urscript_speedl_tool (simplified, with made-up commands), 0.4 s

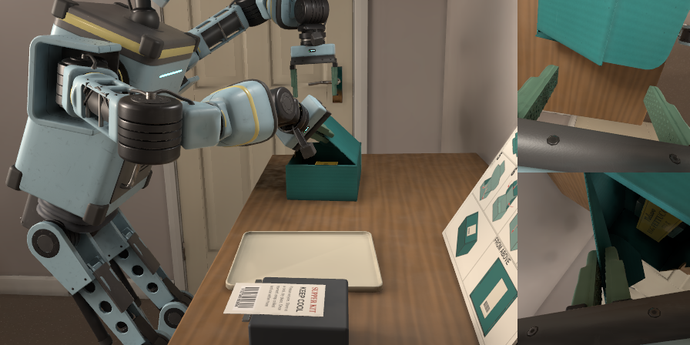R 141 243 1197, 58 43 69, -68 73 11, 6. L 140 172 1424, 1 100 -6, -98 3 20, 91. Base. Camera 390, -1 26 97, 100 5 0

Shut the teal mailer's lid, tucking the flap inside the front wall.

right: speedl(in_tool([-0.001, 0.020, 0.000, 0.11, 0.00, -0.15]), a=5)
right: rq_move(255)
left: speedl(in_tool([0.180, 0.022, 0.044, -0.01, -0.12, -0.01]), a=5)
left: rq_move(43)
set_base([0.000, 0.000, 0.000])
